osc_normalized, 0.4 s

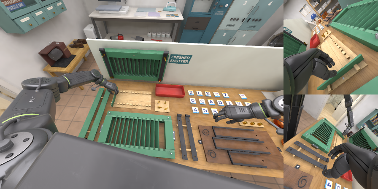R 369 -337 233, 0 0 -100, 4 100 0, 40, tips 13 13 104, 20 66 105, 5 66 105, -8 34 56, -18 33 50. L 506 331 70, 0 -2 -100, -14 99 -2, 13, tips 12 -26 104, 19 -52 105, 5 -53 106, -8 -34 55, -18 -33 50. Base. Camera 124 16 689, 56 13 -82, 22 -98 0

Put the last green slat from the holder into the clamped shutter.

[0.000, 0.000, 0.000, 0.000, 0.000, 0.000, 0.00, 0.000, 0.000, 0.000, 0.000, 0.000, 0.000, 0.000, 0.000, 0.000, 0.000, 0.000, 0.000, 0.000, 0.000, 0.000, 0.005, 0.011, -0.127, 0.000, 0.000, 0.000, 0.68, 0.000, 0.000, 0.000, 0.000, 0.000, 0.000, 0.000, 0.000, 0.000, 0.000, 0.000, 0.000, 0.000, 0.000, 0.000, 0.000, 0.000, 0.000]
